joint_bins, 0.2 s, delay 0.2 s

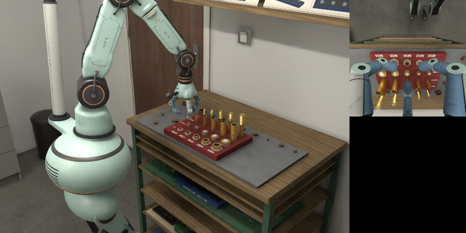R joints 26 11 129 5 35 -91, 322 -160 995, 1 0 -100, 49 87 1, 48, tips 0 -32 132, 28 16 132, -28 16 132. Torso joints 310. Base. Camera -628 -1214 1681, 58 69 -44, 76 -65 -3

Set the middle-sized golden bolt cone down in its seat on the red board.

done
